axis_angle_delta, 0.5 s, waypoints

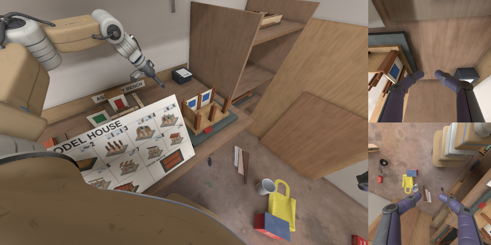R 293 -294 288, -1 0 -100, 1 100 0, 34, tips 0 -25 146, 0 25 147. L 551 381 183, 42 -27 -87, 51 86 -2, 21, tips 0 19 146, 0 -19 147. Base. Head 25 50. Camera 89 33 551, 58 27 -77, 42 -91 0

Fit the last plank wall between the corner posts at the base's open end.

right position: 0.0 0.0 0.0; rotation: 0.16 -0.97 0.19 0.8; gripper: 3.5; thumb: 0.0 0.0 0.0; index: 0.0 0.0 0.0
left position: -1.3 2.6 -0.4; rotation: 0.58 -0.81 -0.02 0.4; gripper: 2.1; index: 0.0 0.0 0.0
base: 0.0 0.0 0.0
head: -0.2 0.0
